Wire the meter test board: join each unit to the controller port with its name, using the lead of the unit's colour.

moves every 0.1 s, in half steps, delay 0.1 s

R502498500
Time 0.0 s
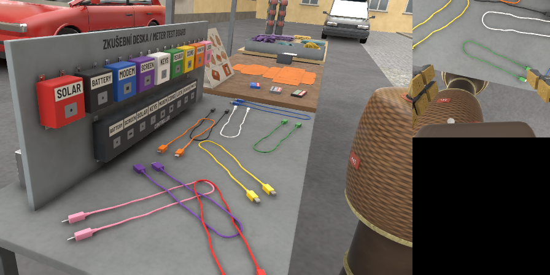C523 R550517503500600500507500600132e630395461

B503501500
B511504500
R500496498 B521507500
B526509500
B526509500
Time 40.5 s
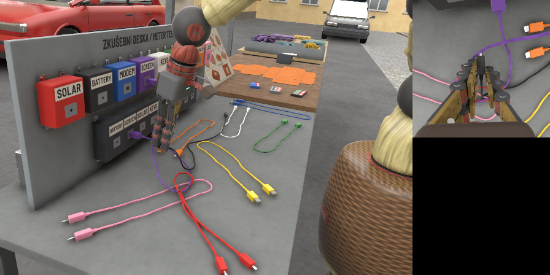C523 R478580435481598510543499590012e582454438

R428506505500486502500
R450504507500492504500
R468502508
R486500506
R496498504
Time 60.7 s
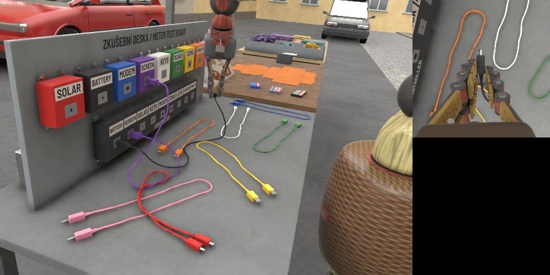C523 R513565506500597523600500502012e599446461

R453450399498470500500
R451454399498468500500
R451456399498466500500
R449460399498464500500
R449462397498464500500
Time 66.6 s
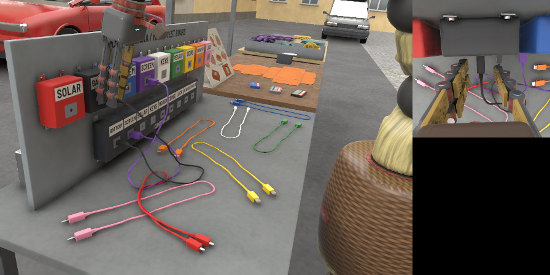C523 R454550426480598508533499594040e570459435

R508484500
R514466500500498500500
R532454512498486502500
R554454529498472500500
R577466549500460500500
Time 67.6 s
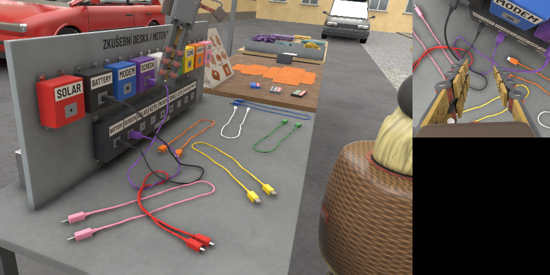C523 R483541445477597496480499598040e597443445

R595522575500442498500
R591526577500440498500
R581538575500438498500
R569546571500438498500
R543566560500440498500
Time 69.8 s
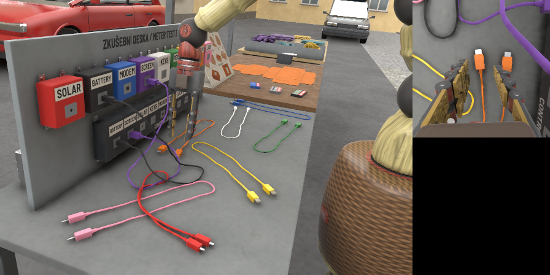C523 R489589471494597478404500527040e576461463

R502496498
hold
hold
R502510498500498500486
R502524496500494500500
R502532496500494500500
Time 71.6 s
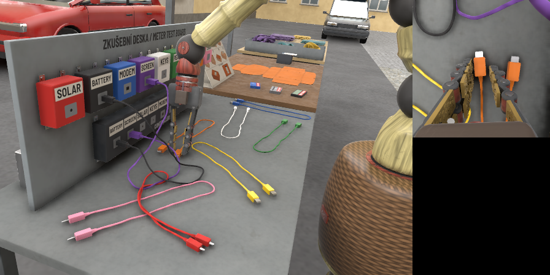C523 R489600470495597478403500523026e572466463

hold
hold
hold
hold
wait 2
R502480500
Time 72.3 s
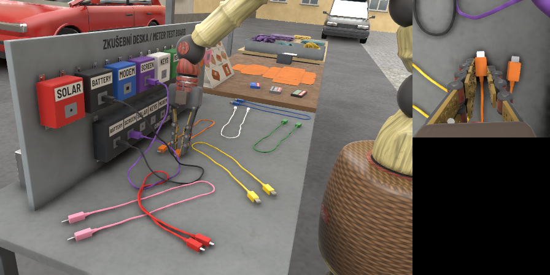C523 R489600470495597478403500522017e572466464

R506460506500502500500
R524448526500504500500
R543452550500508500500
R555460573500512500500
R557468587500514498500
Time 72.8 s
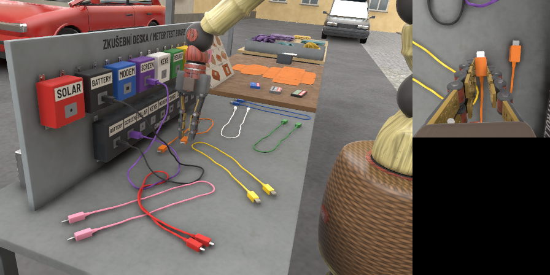C523 R495590477493597478404499527017e578461465

R551476597500522498500
R541480602500530498500
R527480604502542498500
R515478604502552500500
R507480596502560500500
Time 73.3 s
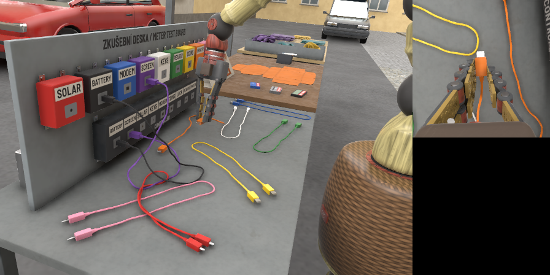C523 R506585504488597480415500553017e588456474

R501482586502562500500
R499486578502562498500
R501488572502562500500
R503490572502562500500
R507490570502562500500
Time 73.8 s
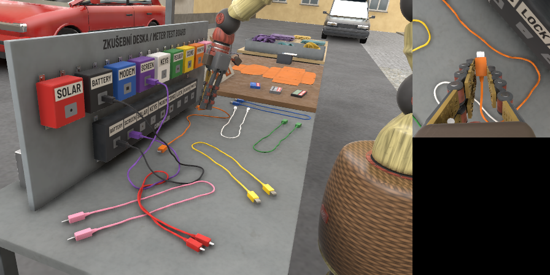C523 R506582526480597490458500591017e591456481

R511492572502562500500
R517494574502562500500
R519496574502560500500
R519500572502556500500
R507502564502548500500
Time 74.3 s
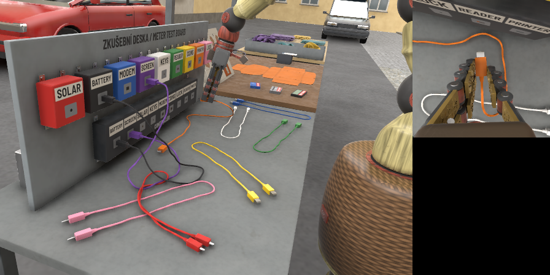C523 R510581547478597503513500599017e593457486

R495502554500536500500
R484502534500520500500
R482502514
R488500502
R496496498502500500500
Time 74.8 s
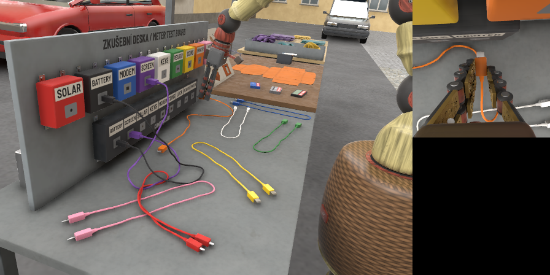C523 R507583557479597507534501594017e590461491

R502494498
hold
hold
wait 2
R502496496
hold
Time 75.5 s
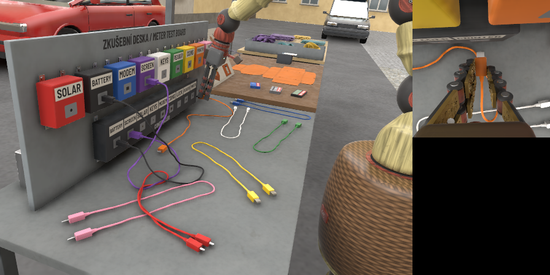C523 R507582557479597508535500594017e589461491

hold
hold
R498496500500500500490
R494496500
R492496502
R492496502
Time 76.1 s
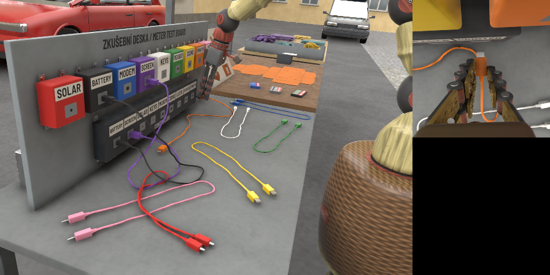C523 R506582557479598507535500594017e589462492

R490496502
R492496502
R492496502
R492496502
R492498502
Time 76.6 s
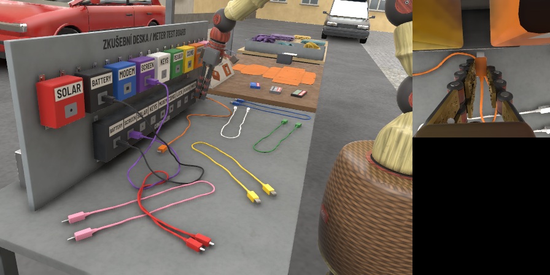C523 R504582558479597508534500594017e587463492

R492496502
R490496502
R488496504
R484496504
R484496504
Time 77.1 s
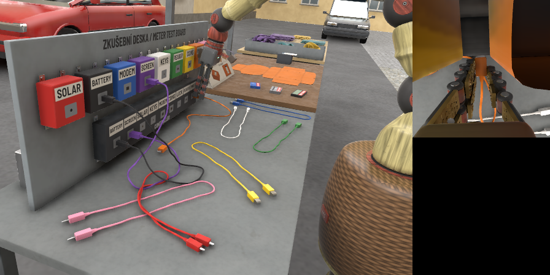C523 R502582559480598507535500594017e585465493

R482496506
R486496504
hold
R490496502
R496496500
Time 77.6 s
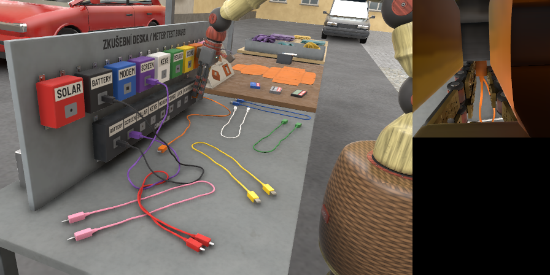C523 R501582559480598507534500594017e584466494

R500496498
R504496496
R504496496
hold
hold
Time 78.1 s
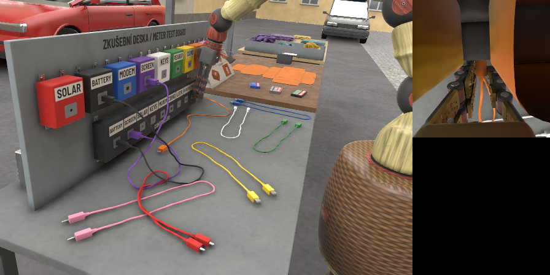C523 R501583559479598508535500594017e585465493

R504496496500500500523
hold
hold
hold
hold
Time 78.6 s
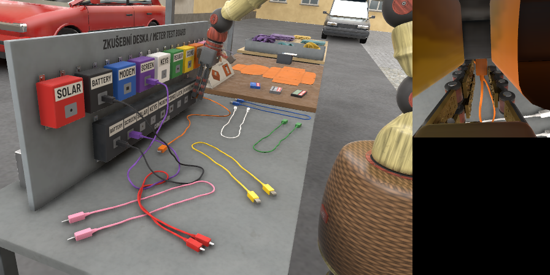C523 R501583559479598508535500594025e586464493

hold
hold
hold
R504490498
R508474496
R510458486500494502500
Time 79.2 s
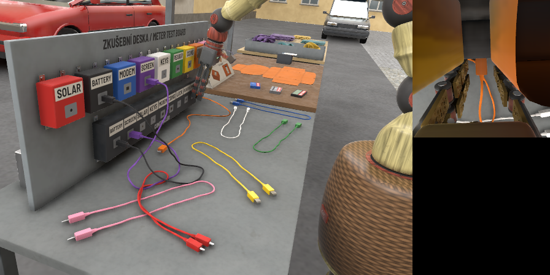C523 R502582559479598508535500594040e586464493

R508452464500480502500
R505462438500464500500
R499482418500450500500
R495504404500442500500
R493518402500440500500
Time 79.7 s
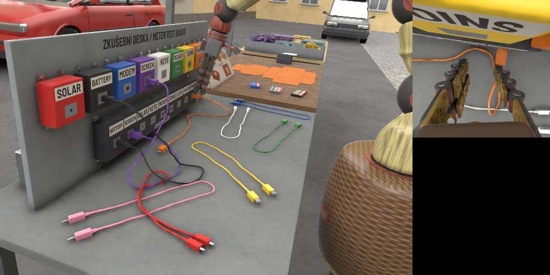C523 R503574547477597503511500599040e590458486

R489524402498440502500
R487528402498440502500
R483528400498440502500
R477524398498440500500
R469518396498440500500
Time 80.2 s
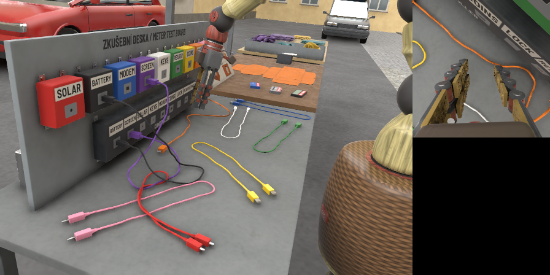C523 R499581521478597490457499590040e588457479

R461510394498440502500
R455502394498444502500
R453498399498448502500
R455498412498454502500
R463504430498464500500
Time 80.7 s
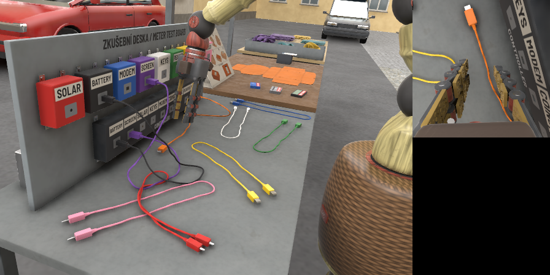C523 R488584493486597480417500555040e579461472

R475510450498474500500
R486516472498484502500
R494514488498492502500
R500508496
hold
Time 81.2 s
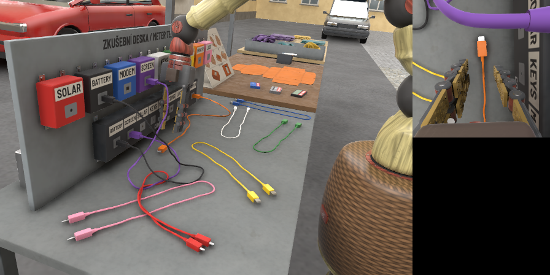C523 R481588482491597477407500536040e572466469

hold
hold
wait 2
R502496502
hold
hold
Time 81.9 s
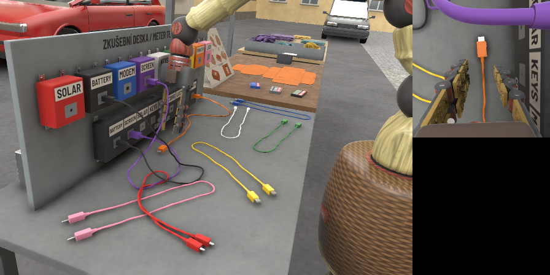C523 R481589482491597476407500536040e572466469

hold
R500508496500500500485
R496520490
R494528488
R494526488
R496522486
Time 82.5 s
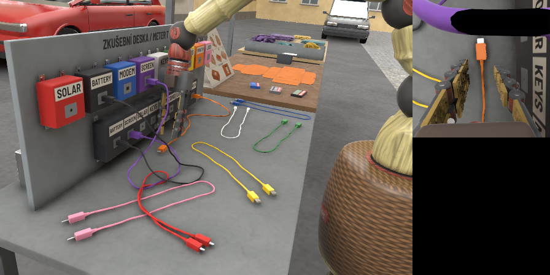C523 R480593480491597476407500536039e569468469

R494518484
R492516480500502502500
R494516480
R498512486
R500506492
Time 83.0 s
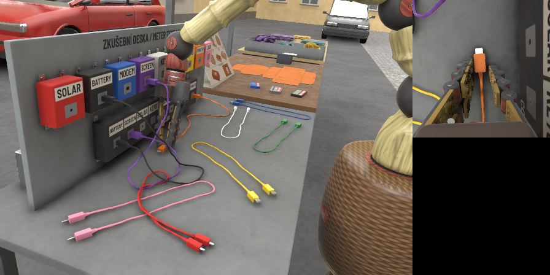C523 R478599476491597476407500536025e567471467

hold
R500502498500500500500
hold
hold
R502500498500500500489
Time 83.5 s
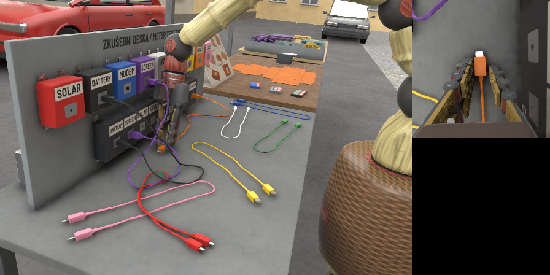C523 R477600475491597477407500536025e566472467

hold
R502498498
hold
hold
hold
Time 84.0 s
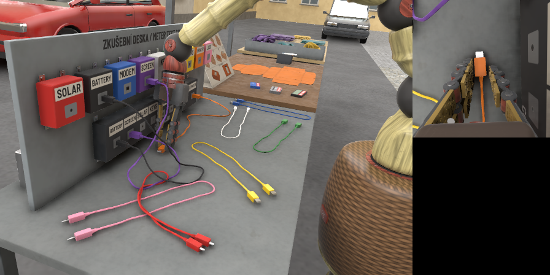C523 R477600475491597477407501536023e566472467

hold
hold
R508494520500500502496
R516486538
R523462546500502500500
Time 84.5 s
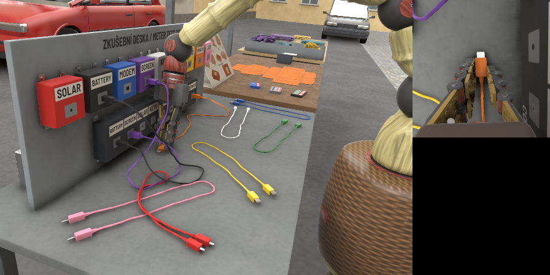C523 R478600476491597477407500536017e566472467

R531442548500504500500
R547444561500508500500
R561462579500512498500
R565474593500516498500
R561476597500522498500
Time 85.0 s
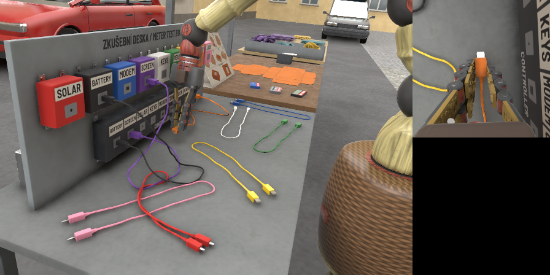C523 R488589492489597477409500542017e576464473

R555470597500532498500
R549464597502540498500
R539454596502550498500
R531446592502558498500
R523438586502562500500
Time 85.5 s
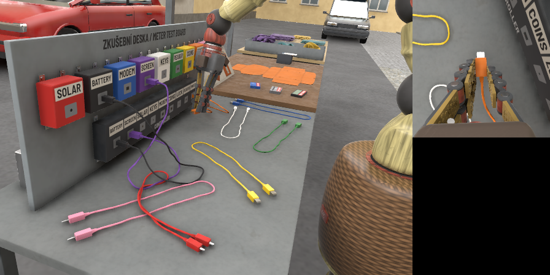C523 R502581519483597481427501569017e588459481

R521436580502564500500
R519434576502564498500
R519432576502564498500
R523434580500564500500
R527434584500564500500
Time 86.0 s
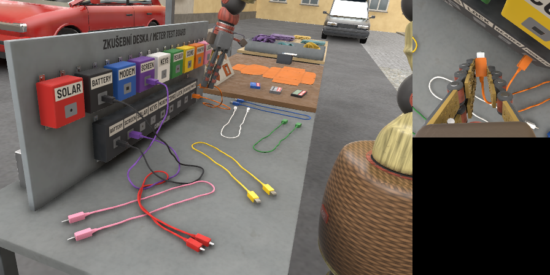C523 R508565541476597494478500597017e597453483

R533438586500560500500
R531446584502552498500
R517462572502540498500
R497476560502528500500
R486492538502516500500
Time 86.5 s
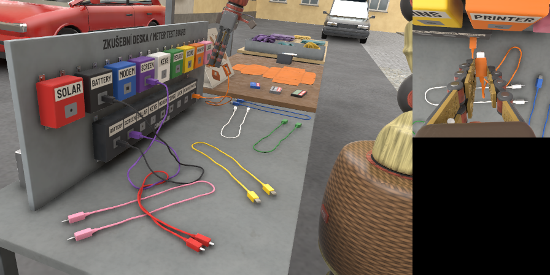C523 R515550563476597506528501596017e601451487

R482498516
R488498502
hold
hold
hold
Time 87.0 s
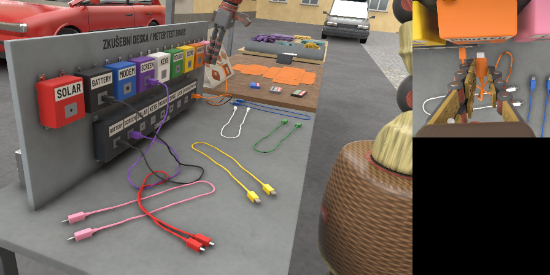C523 R511550569477597508534500594017e598454490

hold
hold
hold
R502496496
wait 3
R500494498500500500490
R494494500
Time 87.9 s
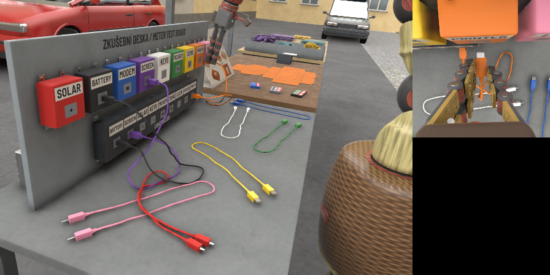C523 R511550569476597508534500594017e598454490

R492494500500502500500
R490496500
R490496500
R492494502
R492494502
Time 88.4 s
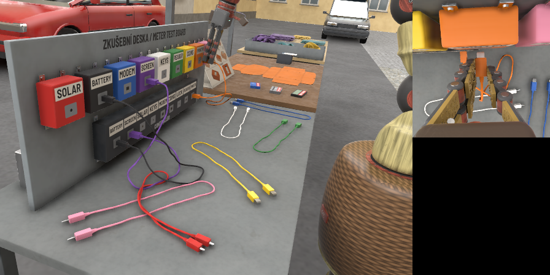C523 R508550570477597508535501594017e596455491

R492496502
R492496500
R490494502
R490496502
R488496504
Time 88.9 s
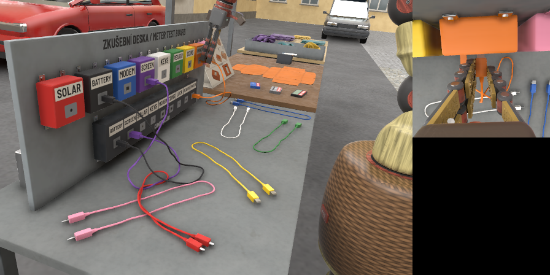C523 R507550570477597508535501594017e594456493

R486496504
R482496504
R482496504
hold
R490496502
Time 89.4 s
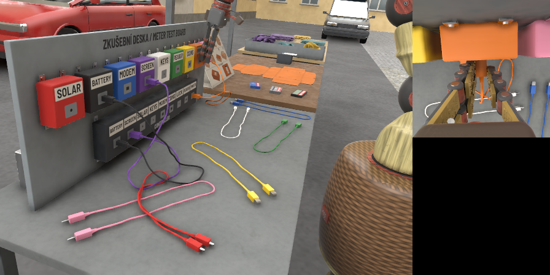C523 R505550571478597507535501594017e592458494

R494496500
R498496500
R502496498
R504496496
hold
